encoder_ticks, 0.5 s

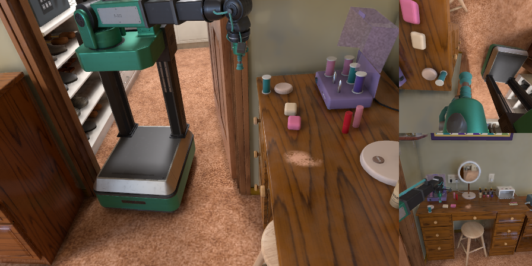R joints -64 96 117 89 0 -96 42, 351 613 166, 0 0 -100, 38 -93 0, 40. Torso joints 553. Camera 1270 693 608, -77 -21 -60, -17 98 -12
1321,3135,117,89,2047,959,2522,40,553

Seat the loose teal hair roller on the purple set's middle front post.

1209,3111,128,101,2046,984,2578,40,553
